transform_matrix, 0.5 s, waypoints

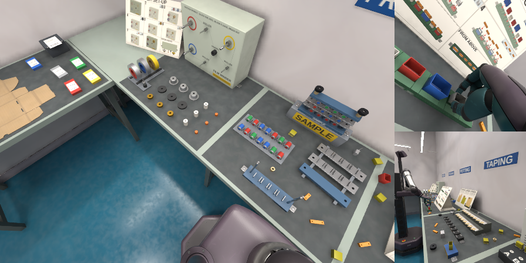R 282 -607 49, 12 -18 -98, 99 -2 13, 6, tips 15 31 124, 16 60 125, 7 44 68, -10 41 61, -21 40 55. Base. Head 43 59. Camera -10 197 740, 38 35 -86, 68 -73 0
matrix: 0.043 0.992 0.121 0.282 0.984 -0.021 -0.179 -0.607 -0.175 0.127 -0.976 0.049; gripper: 0.006; thumb: 0.015 0.031 0.124; index: 0.016 0.060 0.125; middle: 0.007 0.044 0.068; ring: -0.010 0.041 0.061; little: -0.021 0.040 0.055
base: 0.000 0.000 0.000
head: 0.748 1.029

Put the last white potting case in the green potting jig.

matrix: 0.046 0.999 0.007 0.283 0.998 -0.046 -0.053 -0.608 -0.052 0.010 -0.999 0.039; gripper: 0.000; thumb: 0.015 0.037 0.123; index: 0.017 0.056 0.124; little: -0.021 0.039 0.057
